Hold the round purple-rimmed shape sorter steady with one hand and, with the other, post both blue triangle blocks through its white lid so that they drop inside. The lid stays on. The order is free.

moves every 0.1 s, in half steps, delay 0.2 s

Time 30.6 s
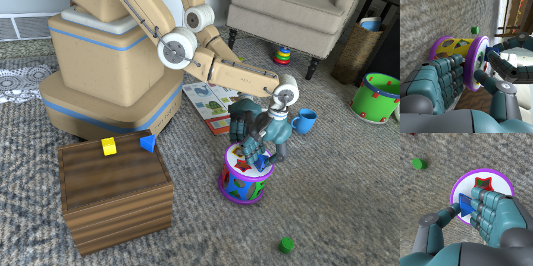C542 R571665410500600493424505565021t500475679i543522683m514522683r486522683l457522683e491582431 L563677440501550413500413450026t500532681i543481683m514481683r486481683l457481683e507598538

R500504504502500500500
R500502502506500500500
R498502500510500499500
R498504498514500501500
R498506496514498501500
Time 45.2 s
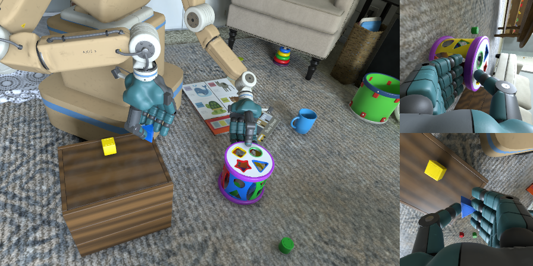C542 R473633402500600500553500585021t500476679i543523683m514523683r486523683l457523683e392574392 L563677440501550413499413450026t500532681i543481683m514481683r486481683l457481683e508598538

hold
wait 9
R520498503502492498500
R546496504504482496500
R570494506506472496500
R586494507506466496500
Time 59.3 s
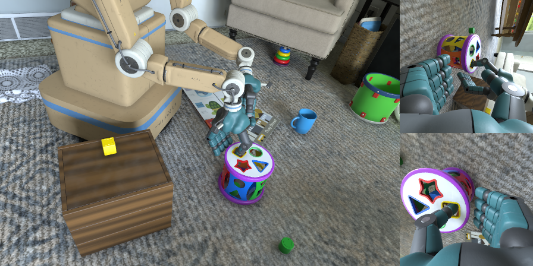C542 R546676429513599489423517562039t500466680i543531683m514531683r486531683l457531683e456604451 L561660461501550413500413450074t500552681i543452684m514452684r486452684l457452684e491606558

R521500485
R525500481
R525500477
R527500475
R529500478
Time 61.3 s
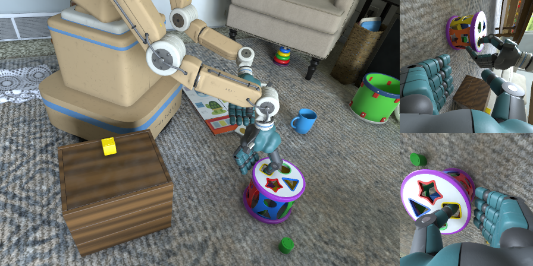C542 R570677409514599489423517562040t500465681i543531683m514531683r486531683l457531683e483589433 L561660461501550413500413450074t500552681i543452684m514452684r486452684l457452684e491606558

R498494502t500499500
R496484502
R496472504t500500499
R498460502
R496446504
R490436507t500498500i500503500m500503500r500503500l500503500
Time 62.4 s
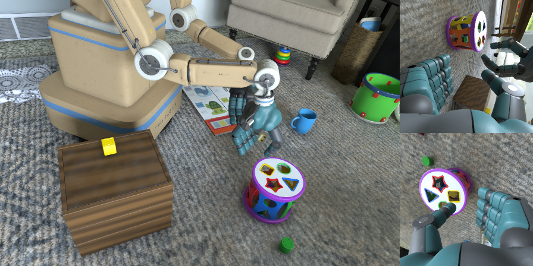C542 R564654414514598489423518562056t500458680i543541683m514541683r486541683l457541683e474595435 L561660461501550413500413450074t500552681i543452684m514452684r486452684l457452684e491606558

R454478538
R464490530
R477496519
R487500511
hold
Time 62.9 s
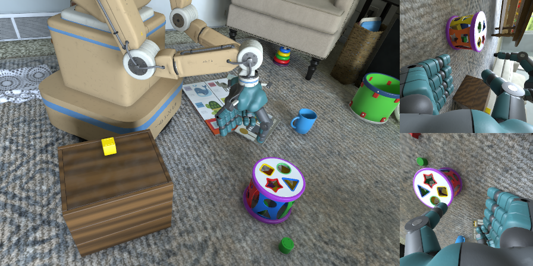C542 R552647424514598489423518562096t500438680i543559683m514559683r486559683l457559683e464601444 L561660461501550413500413450074t500552681i543452684m514452684r486452684l457452684e491606558

hold
hold
hold
hold
hold
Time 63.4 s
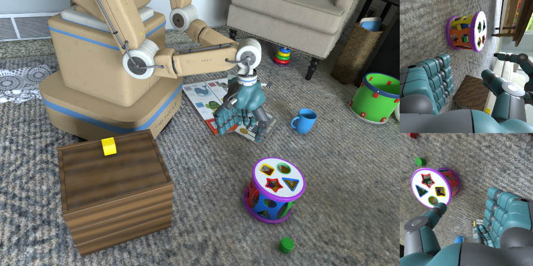C542 R551647425514599489423517562097t500437680i543560683m514560683r486560683l457560683e463601446 L561660461501550413500413450074t500552681i543452684m514452684r486452684l457452684e491606558

hold
hold
hold
hold
hold
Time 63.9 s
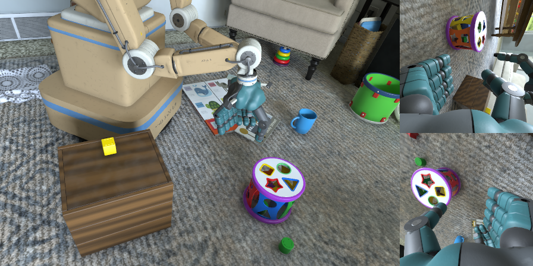C542 R551647425513599490423517562097t500437680i543560683m514560683r486560683l457560683e463601446 L561660461501550413500413450074t500552681i543452684m514452684r486452684l457452684e491606558

done
